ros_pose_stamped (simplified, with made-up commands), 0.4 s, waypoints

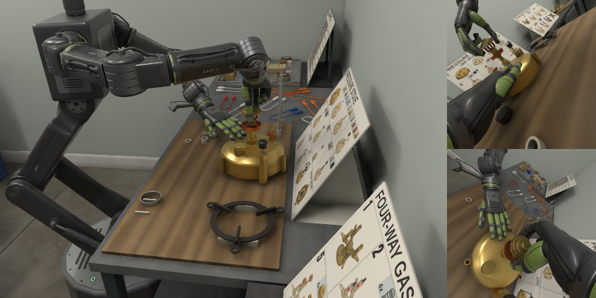R 558 -286 180, 0 0 -100, 18 98 0, 56, tips 15 11 125, 23 82 126, 6 82 125, -10 40 66, -22 39 60. L 466 -181 28, 24 -34 -91, -52 75 -41, 30, tips 55 -104 74, 27 -143 97, 4 -154 101, -17 -145 98, -40 -123 85. Base. Camera 492 -1297 601, -2 89 -46, 100 -1 -5
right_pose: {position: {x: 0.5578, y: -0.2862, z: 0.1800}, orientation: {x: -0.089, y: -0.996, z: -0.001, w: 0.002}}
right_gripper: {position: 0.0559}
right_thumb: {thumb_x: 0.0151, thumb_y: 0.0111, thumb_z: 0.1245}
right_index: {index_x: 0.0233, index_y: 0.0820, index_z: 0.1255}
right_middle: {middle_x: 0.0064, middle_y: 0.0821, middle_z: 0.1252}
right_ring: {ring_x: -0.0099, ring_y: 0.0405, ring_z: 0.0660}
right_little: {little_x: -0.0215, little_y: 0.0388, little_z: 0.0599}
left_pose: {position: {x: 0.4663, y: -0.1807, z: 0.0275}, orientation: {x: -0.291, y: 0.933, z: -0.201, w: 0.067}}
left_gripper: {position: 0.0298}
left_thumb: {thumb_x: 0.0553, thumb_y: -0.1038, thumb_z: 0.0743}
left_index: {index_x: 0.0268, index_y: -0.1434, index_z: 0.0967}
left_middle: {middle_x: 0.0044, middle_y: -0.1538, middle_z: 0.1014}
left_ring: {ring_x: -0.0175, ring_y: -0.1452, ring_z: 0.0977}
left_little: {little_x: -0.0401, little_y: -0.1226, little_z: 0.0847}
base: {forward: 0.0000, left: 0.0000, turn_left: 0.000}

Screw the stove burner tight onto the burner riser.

right_pose: {position: {x: 0.5584, y: -0.2866, z: 0.1794}, orientation: {x: -0.089, y: -0.996, z: -0.001, w: 0.002}}
right_gripper: {position: 0.0393}
right_thumb: {thumb_x: 0.0151, thumb_y: 0.0211, thumb_z: 0.1245}
right_index: {index_x: 0.0233, index_y: 0.0720, index_z: 0.1255}
right_middle: {middle_x: 0.0064, middle_y: 0.0721, middle_z: 0.1252}
right_little: {little_x: -0.0213, little_y: 0.0387, little_z: 0.0600}
left_pose: {position: {x: 0.4643, y: -0.1766, z: 0.0110}, orientation: {x: -0.296, y: 0.939, z: -0.166, w: 0.053}}
left_gripper: {position: 0.0146}
left_thumb: {thumb_x: 0.0550, thumb_y: -0.1042, thumb_z: 0.0744}
left_index: {index_x: 0.0268, index_y: -0.1422, index_z: 0.0982}
left_middle: {middle_x: 0.0058, middle_y: -0.1255, middle_z: 0.1236}
left_ring: {ring_x: -0.0175, ring_y: -0.1422, ring_z: 0.0995}
left_little: {little_x: -0.0401, little_y: -0.1226, little_z: 0.0846}
base: {forward: 0.0000, left: -0.0001, turn_left: 0.000}
